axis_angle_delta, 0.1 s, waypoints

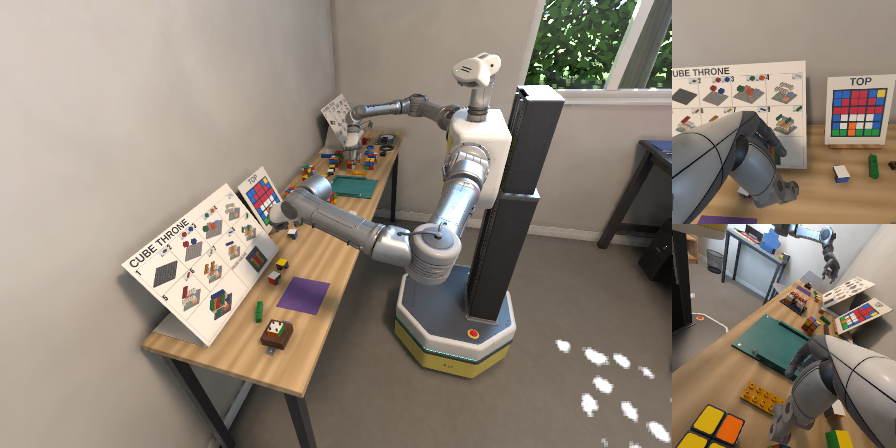R 559 -308 64, -12 0 -99, 1 100 0, 27, tips 15 20 122, 17 80 123, 7 47 81, -11 44 72. L 599 431 163, 16 -47 -87, -94 -34 1, 25, tips 14 -22 134, 16 -79 136, 7 -47 80, -11 -43 71. Base. Camera 167 1149 711, 29 -77 -56, -95 -30 -7

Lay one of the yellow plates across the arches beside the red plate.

right position: -0.6 0.1 -4.6; gripper: 2.7; thumb: 0.0 0.0 0.0; index: -0.1 0.0 0.0; middle: 0.0 -0.1 0.0; ring: 0.0 0.0 0.0
left position: 0.0 0.0 0.0; thumb: 0.0 0.1 0.0; index: 0.0 0.0 0.0; middle: 0.0 0.0 0.0; ring: 0.0 0.0 0.0
base: 0.0 0.0 0.0
